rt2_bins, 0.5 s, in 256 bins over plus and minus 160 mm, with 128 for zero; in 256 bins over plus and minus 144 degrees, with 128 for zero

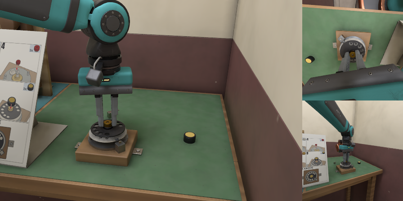R 278 -380 882, 0 0 -100, -11 99 0, 18. Camera -291 -452 1189, 91 -4 -41, -4 -100 2

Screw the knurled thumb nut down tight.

0 128 128 128 128 128 75 233
